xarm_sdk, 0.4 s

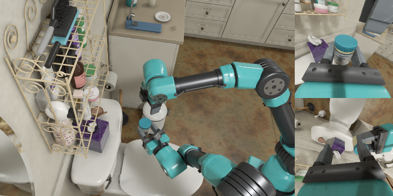R 661 -67 657, 1 -1 -100, -79 62 -1, 68. L 643 7 589, 85 -53 0, -53 -85 0, 47. Camera 471 542 1560, 19 -56 -81, -91 -42 8
right.set_servo_cartesian([661.3, -67.3, 657.2, -179.5, 0.0, -128.2])
right.set_gripper_position(617)
left.set_servo_cartesian([643.4, 6.6, 588.9, 133.4, -89.7, 14.6])
left.set_gripper_position(426)

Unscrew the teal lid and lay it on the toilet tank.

right.set_servo_cartesian([651.1, 1.3, 652.8, -179.8, -0.2, -128.3])
left.set_servo_cartesian([644.1, 6.8, 590.2, 83.6, -90.0, 64.5])
left.set_gripper_position(371)
